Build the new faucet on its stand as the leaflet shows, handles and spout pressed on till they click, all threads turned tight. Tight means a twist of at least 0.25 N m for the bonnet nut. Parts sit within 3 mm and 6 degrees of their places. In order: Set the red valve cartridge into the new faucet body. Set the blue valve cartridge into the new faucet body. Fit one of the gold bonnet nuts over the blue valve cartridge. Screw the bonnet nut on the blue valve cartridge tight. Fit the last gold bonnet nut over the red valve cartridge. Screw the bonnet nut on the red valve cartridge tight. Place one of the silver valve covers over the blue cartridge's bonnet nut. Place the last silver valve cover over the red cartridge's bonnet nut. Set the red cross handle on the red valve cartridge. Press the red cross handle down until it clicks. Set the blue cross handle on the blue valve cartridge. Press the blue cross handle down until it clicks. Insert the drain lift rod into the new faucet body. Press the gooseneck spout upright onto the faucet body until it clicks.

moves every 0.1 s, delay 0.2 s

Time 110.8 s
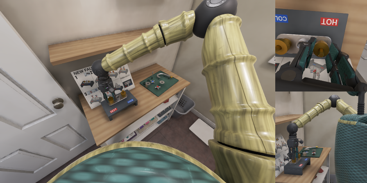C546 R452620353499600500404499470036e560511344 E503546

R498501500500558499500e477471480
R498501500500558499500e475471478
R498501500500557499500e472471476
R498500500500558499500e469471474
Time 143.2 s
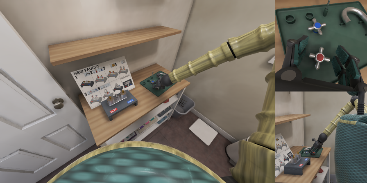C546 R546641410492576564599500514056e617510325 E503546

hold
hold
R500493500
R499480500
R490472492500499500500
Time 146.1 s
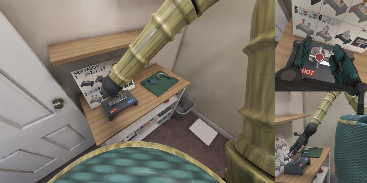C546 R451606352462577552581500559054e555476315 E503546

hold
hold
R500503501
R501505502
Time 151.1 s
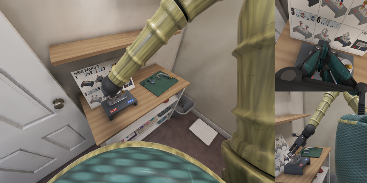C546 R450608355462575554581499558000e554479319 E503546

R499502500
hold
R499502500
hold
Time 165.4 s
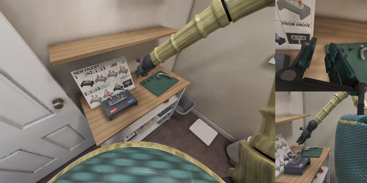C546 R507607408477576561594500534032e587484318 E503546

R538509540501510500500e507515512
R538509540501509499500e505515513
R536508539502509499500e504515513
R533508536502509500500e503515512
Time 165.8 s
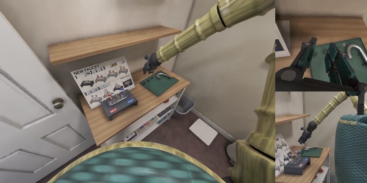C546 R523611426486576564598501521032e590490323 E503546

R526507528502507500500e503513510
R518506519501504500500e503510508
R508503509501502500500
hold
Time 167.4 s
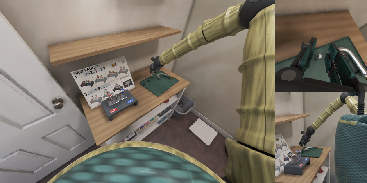C546 R537625446495574567600500508032e589503334 E503546

R500500500500500500476
hold
hold
hold
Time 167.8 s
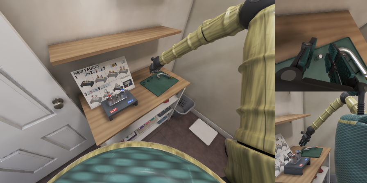C546 R537625446495574567600500508022e589503334 E503546

R500498500
R500489500e499493495
R500479500e496486491
R499470499e493479487
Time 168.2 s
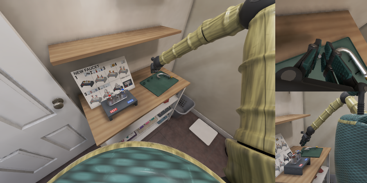C546 R537623446495574567600500508011e589502333 E503546

R496468497e491477485
R482474488499497499500e489480487
R467483479499495499500
R458489474499493500500
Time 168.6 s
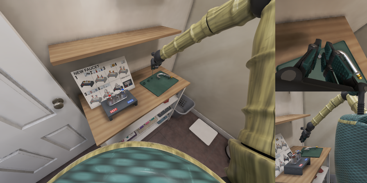C546 R534611444494575566600500510011e586493327 E503546

R455492472499493500500e486488493
R456494471499493500500
R456494472499493501500
R456493471499492501500e487490494
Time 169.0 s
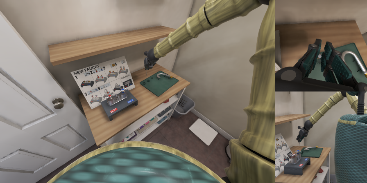C546 R516607432488575565598499520011e580488324 E503546

R457493469500492500500e489491494
R460493467500493500500e489491493
R462493466500493500500e489490492
R462493464499492500500e490490492
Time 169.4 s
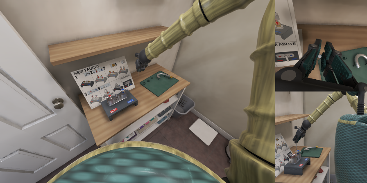C546 R497605419481575563595499530011e574483321 E503546

R463494462499492501500e491491492
R466493461500493501500e493491491
R467493460500493501500e494491491
R468493458500492500500e494491491
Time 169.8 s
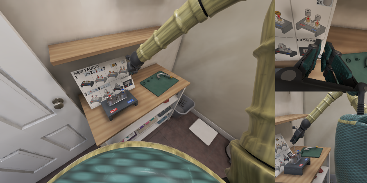C546 R482602403474575560592500540011e570479317 E503546

R470493457500492500500e495492491
R472493457500493501500
R472494457500493501500
R473494458500493501500
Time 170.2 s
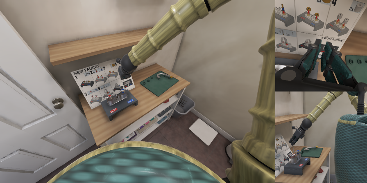C546 R469599384467575558587500550011e568476314 E503546

R474494461500493501500
R481498470500495500500e495498498
R488502481500497500500e497502503
R494502492
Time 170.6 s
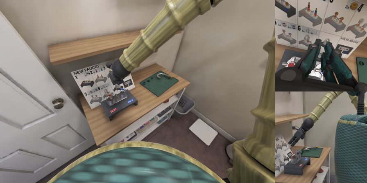C546 R459597368462574555582500558011e564473311 E503546

hold
R500500499500499500500
hold
hold
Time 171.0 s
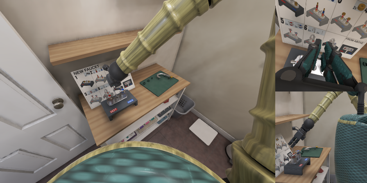C546 R457597366461574554581500559011e564473312 E503546

hold
hold
R500502501
R501506502
R501507501
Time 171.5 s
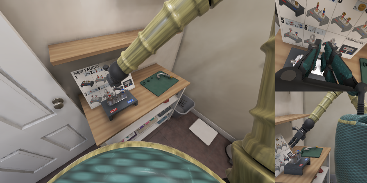C546 R457598366461574554581500559011e564474312 E503546

R500507500
R499510500
R499513500
R500514500
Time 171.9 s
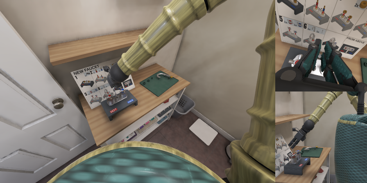C546 R457601366460574554581500559011e564477315 E503546

R500511500500500501500
R500506499
hold
hold
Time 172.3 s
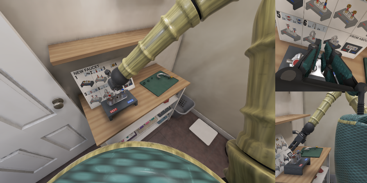C546 R457606366460574554581500559011e565481320 E503546

R500500500500500500532
hold
hold
hold
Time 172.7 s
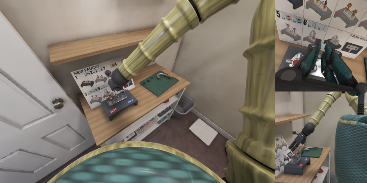C546 R457606366460574554581500559018e565481320 E503546

R499494500
R500483500
R505477504497506503500
R513480510490515508500e515490487
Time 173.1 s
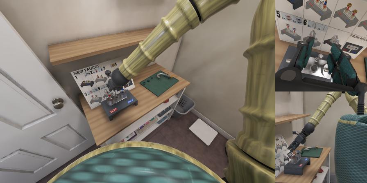C546 R457604366460574554581501559044e565478317 E503546

R522491519484525514500e526503500
R529506527479534518500e534517513
R533516529476540520500e537526520
R534518529476542520500e536528519
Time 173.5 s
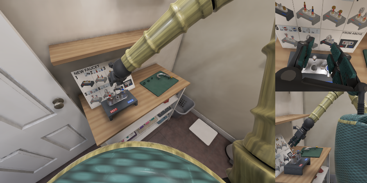C546 R464598372463577552592522533044e575479316 E503546

R535517529477543519500e532526516
R535517529478544518500e528524514
R534517529479545517500e523522512
R534517529479546516500e519520510
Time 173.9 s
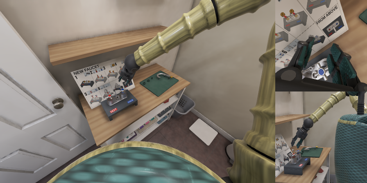C546 R479606385469584543579548463044e589490324 E503546

R534517529480546514500e514517508
R534516529482547513500e509514508
R533516529483548512500e505511507
R534514529484549511500e501509506
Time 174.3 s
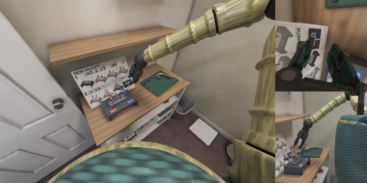C546 R494613398475590535522540411044e596498328 E503546

R534514529484549510500
R534513529485549508500
R534512529486550507500e491505508
R534511529487550506500e491506508
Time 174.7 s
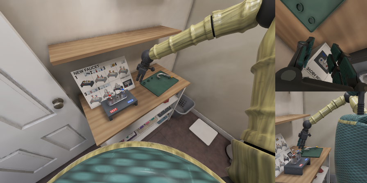C546 R507618409481594528458518411044e597502330 E503546

R534510529488551506500e489507509
R534510529488551504500e486507510
R534509529489551503500e483507511
R533508529490551502500e480508512
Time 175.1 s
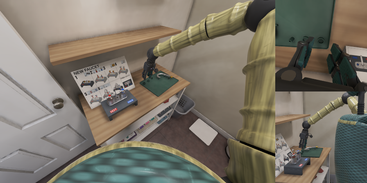C546 R521624422488598519407496463044e593505333 E503546

R534508529491552500500e477509513
R534507529492552498500e475511514
R534507529493552497500e474514515
R534507529494552496500e473519516
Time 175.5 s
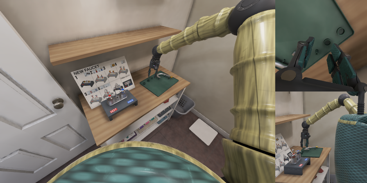C546 R538628436495600507413493548044e583510340 E503546

R534507530496552495500e473523518
R533508529496552493500e474528518
R533507529497551492500e476533519
R532507528498550491500e478539519
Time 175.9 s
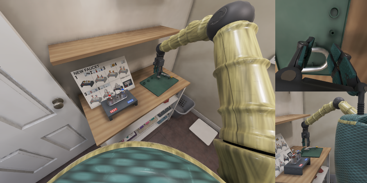C546 R553631449502600498472503596044e573520348 E503546

R527507523499542492500
R520507517500530493500
R511505510500518495500
R505502504500508498500
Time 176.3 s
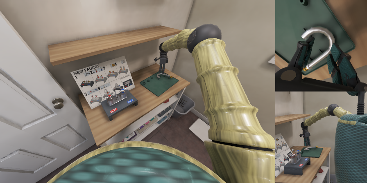C546 R565633459508599490533507594044e567533353 E503546

hold
hold
hold
R501504501501499500500
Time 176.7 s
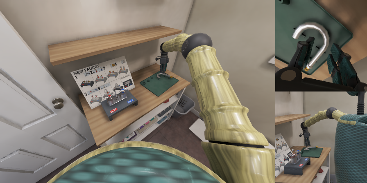C546 R568635462509599488549506587044e565539355 E503546

R503509503501499501500
R503514502500499501500
R502517501
R501516500
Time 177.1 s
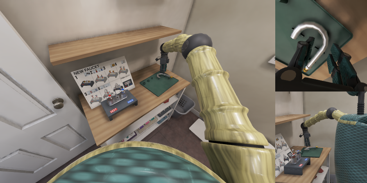C546 R569637463509599489548505587044e566542356 E503546

R500513500
R500508500
hold
hold
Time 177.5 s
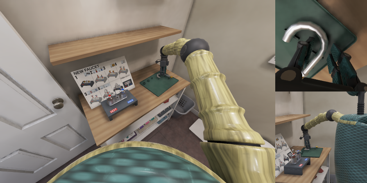C546 R569644463509599489548506588044e565546357 E503546

hold
hold
R500500500500500500460
R499500500500500500460
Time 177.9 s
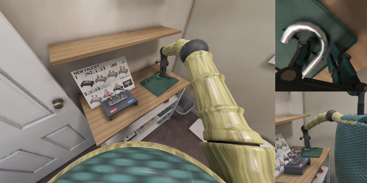C546 R569644463509599489548505588044e565545357 E503546

R499499499500500500460
R500499499500500500470
R500497500
R500487500
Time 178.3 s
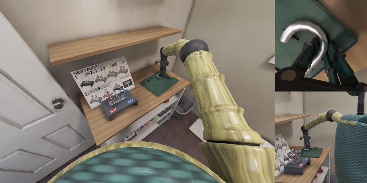C546 R569644463509599489548506588026e565545357 E503546

R498476498500499501500
R491471489498496504500
R482474478495493508500e512472491
R476482470492490511500
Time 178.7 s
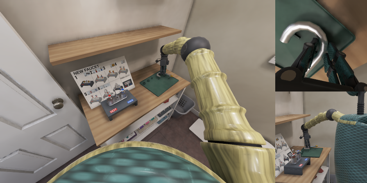C546 R569639462508599489547506588026e566542356 E503546

R473488466491489513500
R471491464492489515500
R471491463493489515500
R471491463493488516500
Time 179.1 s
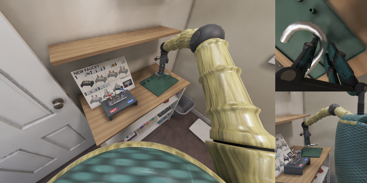C546 R558631449495598479531521593026e573527350 E503546

R471491464493488516500e524491491
R471491464494489516500
R471490464494490517500
R471489464495490517500
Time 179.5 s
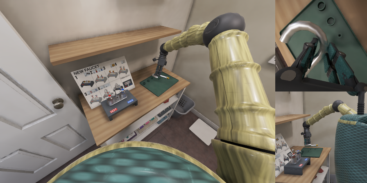C546 R546627433478592469508534594026e582521346 E503546

R471490464496490517500
R471490465497490518500e528500492
R471489464497491518500e529503492
R471488464497492518500e528505492
